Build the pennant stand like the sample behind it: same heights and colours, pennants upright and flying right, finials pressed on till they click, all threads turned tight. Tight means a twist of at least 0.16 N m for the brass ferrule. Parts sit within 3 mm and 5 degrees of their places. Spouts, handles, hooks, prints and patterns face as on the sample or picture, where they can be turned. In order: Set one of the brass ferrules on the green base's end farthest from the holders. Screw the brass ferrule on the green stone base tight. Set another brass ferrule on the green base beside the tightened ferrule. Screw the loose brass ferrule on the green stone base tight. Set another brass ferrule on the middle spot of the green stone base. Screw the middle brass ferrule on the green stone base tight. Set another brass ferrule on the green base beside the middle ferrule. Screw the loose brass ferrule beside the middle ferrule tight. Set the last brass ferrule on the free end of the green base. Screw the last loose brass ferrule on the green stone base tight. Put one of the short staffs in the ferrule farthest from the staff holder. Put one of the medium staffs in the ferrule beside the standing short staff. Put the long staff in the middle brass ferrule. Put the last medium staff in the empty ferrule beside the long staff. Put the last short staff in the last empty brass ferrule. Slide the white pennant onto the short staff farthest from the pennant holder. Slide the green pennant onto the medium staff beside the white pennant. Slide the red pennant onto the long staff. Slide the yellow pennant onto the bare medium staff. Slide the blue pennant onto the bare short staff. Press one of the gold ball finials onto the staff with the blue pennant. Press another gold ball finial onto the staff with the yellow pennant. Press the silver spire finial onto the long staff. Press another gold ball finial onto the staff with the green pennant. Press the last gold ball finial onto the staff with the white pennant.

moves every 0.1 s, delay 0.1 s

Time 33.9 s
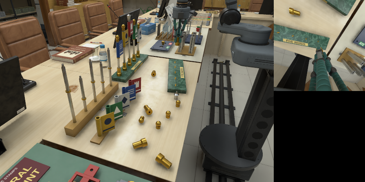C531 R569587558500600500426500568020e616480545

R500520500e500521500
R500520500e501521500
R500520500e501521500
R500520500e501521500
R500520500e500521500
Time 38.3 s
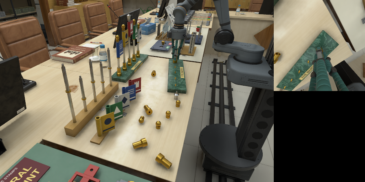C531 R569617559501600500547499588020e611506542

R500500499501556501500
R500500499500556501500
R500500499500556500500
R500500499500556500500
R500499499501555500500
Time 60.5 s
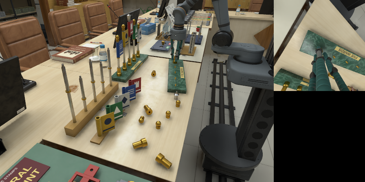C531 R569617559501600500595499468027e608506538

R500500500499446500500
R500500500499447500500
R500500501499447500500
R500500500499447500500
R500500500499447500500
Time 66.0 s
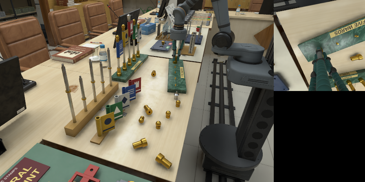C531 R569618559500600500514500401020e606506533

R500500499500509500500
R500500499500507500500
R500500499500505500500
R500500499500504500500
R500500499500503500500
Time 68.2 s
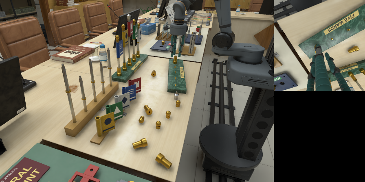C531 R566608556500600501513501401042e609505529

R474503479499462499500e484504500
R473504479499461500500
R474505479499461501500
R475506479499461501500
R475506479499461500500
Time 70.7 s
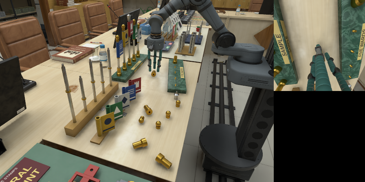C531 R531625530501600500593500537042e579519525

R500510500
hold
R500501500
hold
R500500500500500500483
hold
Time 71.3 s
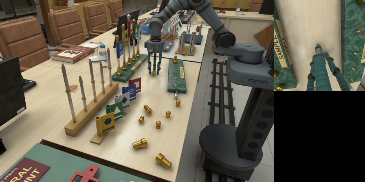C531 R531628530500600500593500537042e578520526

hold
hold
hold
hold
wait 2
R500498499
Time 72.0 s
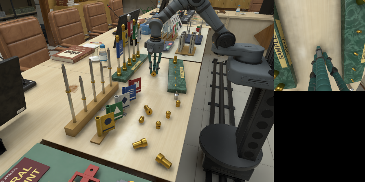C531 R531628530500600500593500537027e578520526

R500495498
R499492497
R499490495
R499488492503500500500
R499488490506500500500
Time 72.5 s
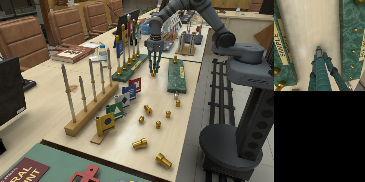C531 R530625529500600500593500537027e579519525

R498489487509500499500
R498491487511500498500
R498494486512500498500
R497495485512500498500
R497497486511500499500
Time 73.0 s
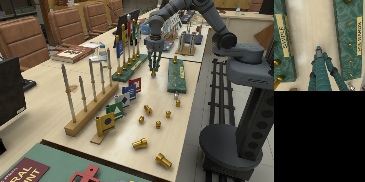C531 R529620522502599516593492536027e579519513

R498499487509500499500
R499500489506500499500
R499501492504500499513
R499501496
hold
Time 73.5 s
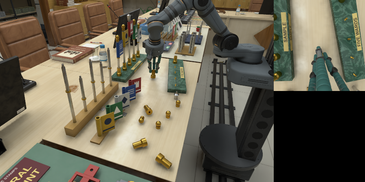C531 R528620516505595531593484534029e576522502

hold
hold
hold
hold
R500501499497500501500
R500502498494500501500
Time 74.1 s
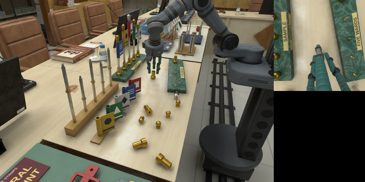C531 R528620515505595530593484534040e576522503

R500504498490500501500
R500506497487500502500
R500506497486500502500
R500505497486500502500
R499504497489500502500
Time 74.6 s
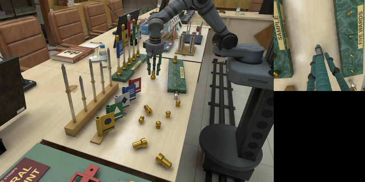C531 R528622514502599513593493536040e578520510

R499502498492500501500
R500501498495500500500
hold
hold
hold
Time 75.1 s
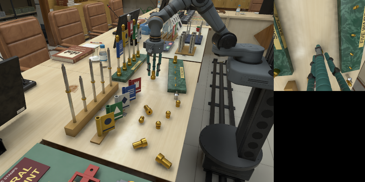C531 R528623513500600500593500537040e578519515

R500500498
R499500496
R499500495
R499501495
hold
hold
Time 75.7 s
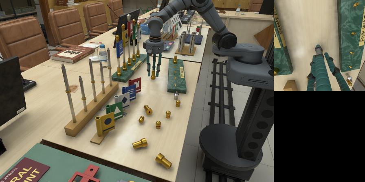C531 R528623511500600500593500537040e578520514

hold
R500500500500500500473
hold
hold
hold
hold
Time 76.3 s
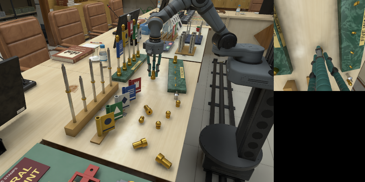C531 R528623511500600500593500537022e578520514

hold
hold
hold
hold
R500500500500500500490
hold
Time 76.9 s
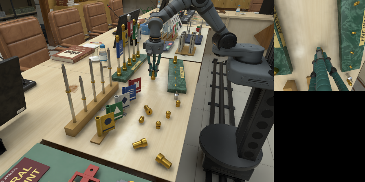C531 R528623511500600500593500537021e578520514

hold
hold
hold
R500491500
R501481501
R505472504500498500500
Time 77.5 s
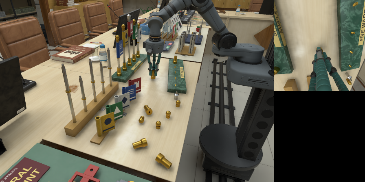C531 R528620511500600500593500537021e580518514

R512470509500495500500
R525477518500489500500
R537487527500484500500
R543493531500482499500
R543494531500482499500
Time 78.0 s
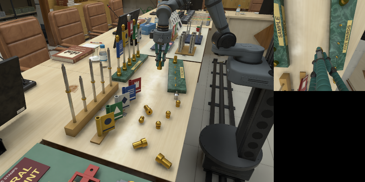C531 R542609522499600500583501556021e595509521

R542494531500482499500
R542494531500482498500
R540496528500483498500
R534500524500484499500
R521507515500488499500
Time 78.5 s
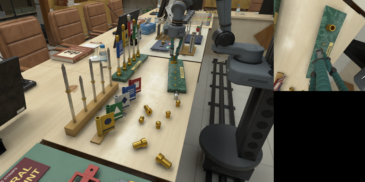C531 R562607536499600500563501578021e611504528

R509513507500492499500
R501511502500495499500
R500505500
hold
hold
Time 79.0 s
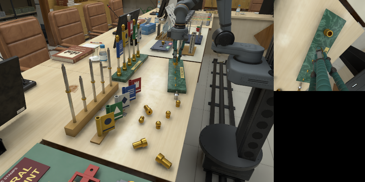C531 R566612539500600500554500584021e613504531

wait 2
R500501500
R500503499
R500504499501500499500
R500503500
R500504500
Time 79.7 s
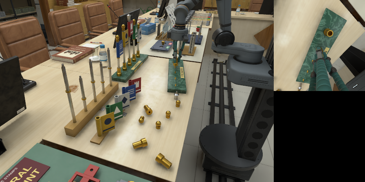C531 R566613538501600500554499584021e612504531

R500505500
R500505500
R500505500
R500505500
R501504500
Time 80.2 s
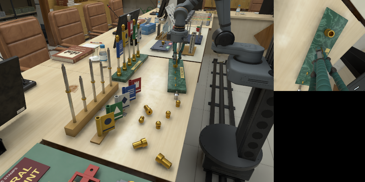C531 R565616538501600501554499584021e610505531

hold
R500500500
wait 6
R500500499500499500510
R500500499500497500506
R500500499500493500500
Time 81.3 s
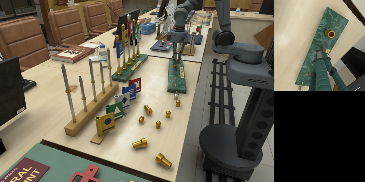C531 R566616538500600501553499585022e610505531

R500500500500486500500
R500500501500477500500
R500500500500467500500
R500500500499460499500
R500500500499457499500
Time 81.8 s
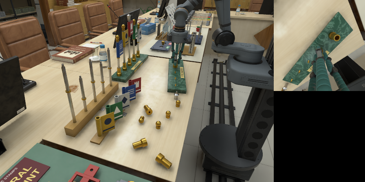C531 R566616538500600501514499599027e611505533

R500500501500457500500
R500500500500457500500
R500500500500458499500
R500500500499463499500
R500500500499472500489
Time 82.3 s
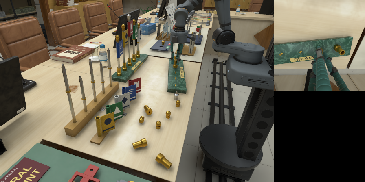C531 R565616538501600501440500580027e611505536

hold
R501500500500502500500
R500500500500517500500
R500500499500529500500
R500500499500540500500
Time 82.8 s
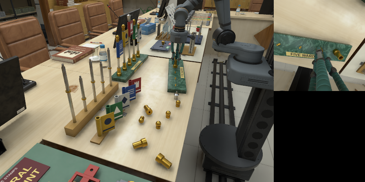C531 R566616539500600500434500575021e611505536

R500500499500549500494
R500500499501553500500
R500500499501553500500
R500500499500554501500
R500500499500554501500
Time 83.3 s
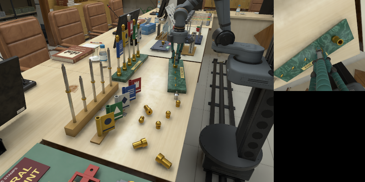C531 R566616539501600501515499599020e610505533

R500500499501554500500
R500500499501553500500
R501500499500553501500
R501500499500554501500
R501500499501554500500
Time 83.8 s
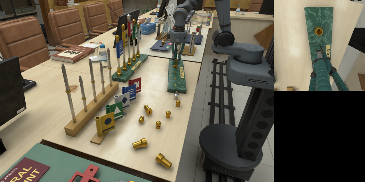C531 R566616539500600500595500532020e609505528

R501500499501554500500
R501500499501554500500
R501500499501553500500
R501500499500553500500
R501500499500554500500
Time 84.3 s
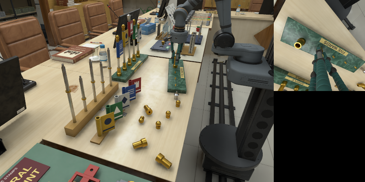C531 R565616539500600500584500446020e608505525

R501500499501554500500
R501500499501552500500
R501500499501544500500
R501500499500535500500
R501500499500520500500
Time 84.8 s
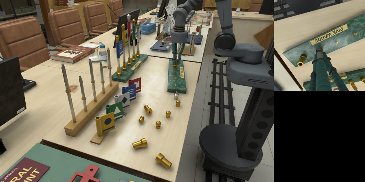C531 R565616539500600501501501400020e607505520

hold
hold
R501500499500500500500
R501500499500499500510
R501500499500497500506
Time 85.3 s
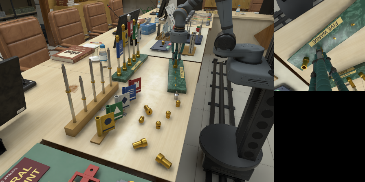C531 R565616539500600501489501401020e607505520

R501500499500493500500
R500500500500482500500
R499500501500470500500
R499500501500458499500
R500500500499449499500
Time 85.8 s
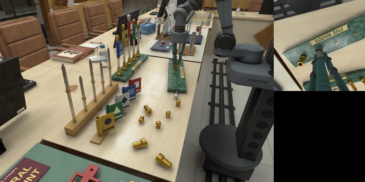C531 R566616538501600501531501405026e607505521

R500500500499445500500
R500500500499444500500
R500500500500444500500
R500500500499444499500e503500512
R500500500499444499500
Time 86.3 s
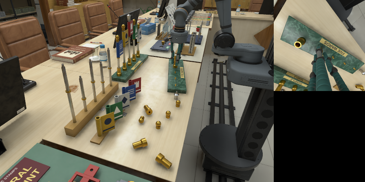C531 R566616538500600501595500468026e608505524

R500500501499444500500
R500500500499444500500
R500500500499444500500
R500500500499444499500
R500500500499444499500
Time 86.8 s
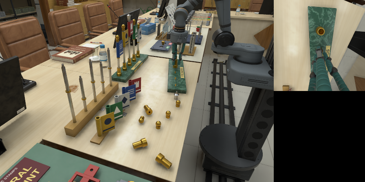C531 R566616538501600501569499573026e610505530

R500500500499444500500
R500500500499444500500
R500500500500444500500
R499500500500444499500
R500500500499444499500
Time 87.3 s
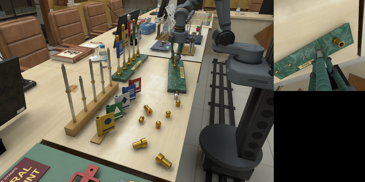C531 R566616538500600501472499596026e611505534

R500500500499444499500
R500500500499444500500
R500500500500444500500
R500500500500445500500
R500500500500444499500
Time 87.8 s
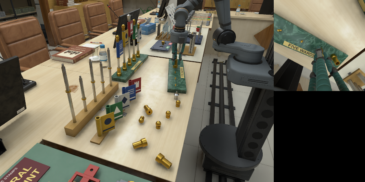C531 R566616538500600501403500525026e612506537

R500500500499444499500
R500500500499446499500
R500500500500453500500
R500500500500464500490
hold
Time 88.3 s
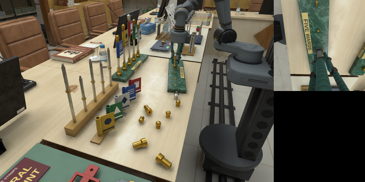C531 R566616538500600501417501444026e612506539

R500500500500500500500
R500500500500516500500
R500500500500530500500
R500500500500543500493
R500500500500551501504
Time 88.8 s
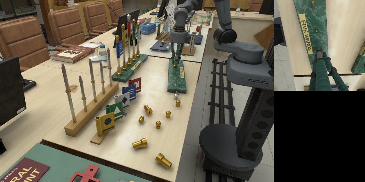C531 R566616538501600501407501464021e612506539

R500500499500555501500
R500500499500556500500
R500500499500556500500
R500500499500556500500
R500500499500556500500
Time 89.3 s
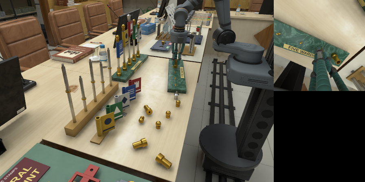C531 R566616539500600501420500560021e611506537

R500500499500556500500
R500500499501556501500
R500500499501556501500
R500500499500556501500
R500500499500556500500
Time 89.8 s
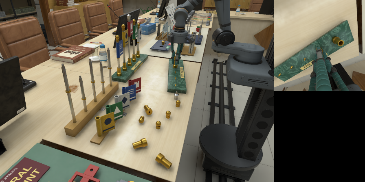C531 R566616539500600501511499599021e611505533

R500500499500556500500
R500500499500556501500
R501500499500556501500
R501500499501556500500
R500500499501556500500
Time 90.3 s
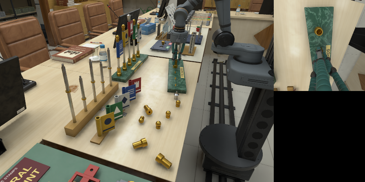C531 R566616539500600500591500541020e610505529

R501500499500556500500
R501500499500556501500
R501500499501556500500
R501500499501557500500
R501500499500557500500
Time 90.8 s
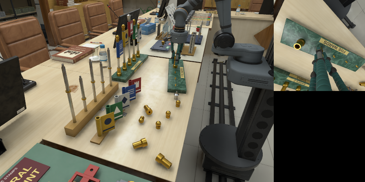C531 R565616539500600501575500434020e608505524

R501500499500556500500
R501500499500554500500
R501500499500547500500
R501500499500537500500
R501500499500521500500
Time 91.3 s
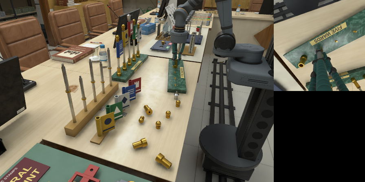C531 R565617539500600500501500400020e607505521

hold
hold
hold
R501500499500497499510
R501500499500492499506
